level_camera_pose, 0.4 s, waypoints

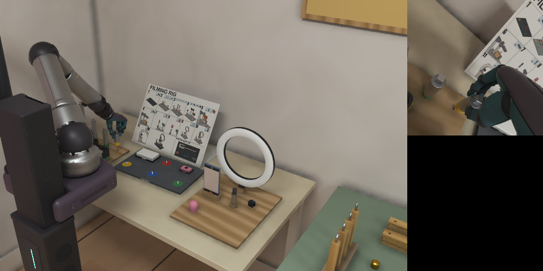R -388 939 1749, 0 100 0, 54 0 84, 17, tips 15 30 125, 24 61 126, 6 62 125, -10 42 56, -22 42 51. Base. Camera 1781, 1 47 88, 100 -2 0
R403735687500600500554500584017t500500500i500500500m500500500r500500500l500500500 B500500500

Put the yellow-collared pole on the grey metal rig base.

R406733681500600500554500584002t503522493i498487495m500491496r501499501
